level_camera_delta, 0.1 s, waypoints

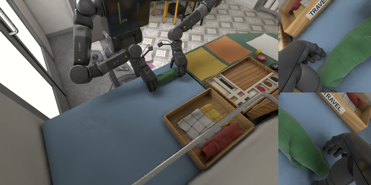R 50 638 508, 0 100 0, 68 0 -74, 70, tips 15 4 125, 21 89 126, 4 89 125, -13 90 122, -27 92 108. L 220 637 612, 0 100 0, -36 0 93, 80, tips 15 1 125, 21 -94 126, 4 -94 126, -13 -95 122, -27 -93 108. Base. Camera 663, -2 82 57, 100 2 0

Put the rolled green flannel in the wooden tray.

R500510500500500500499t500500500i500500500m500500500r500500500l500499500 L500511500500500499499t500500500i500500500m500500500r500500500l499497499 B501500500
